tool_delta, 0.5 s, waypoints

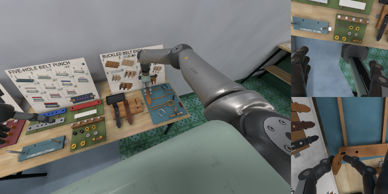R 4 655 585, 1 100 -4, 21 -4 -98, 14, tips 0 -17 145, 23 101 131, 0 15 147, -23 102 129. L -442 361 119, 0 100 0, 93 0 37, 126, tips 0 76 145, 23 -74 147, 0 -74 147, -23 -74 147. Base. Head -22 54. Camera 707, 0 81 59, 100 0 0

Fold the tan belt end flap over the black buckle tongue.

R500500500500500500486t500509500i500502498m500489500r500500500 L500500500500500500500 B500500500 E501500
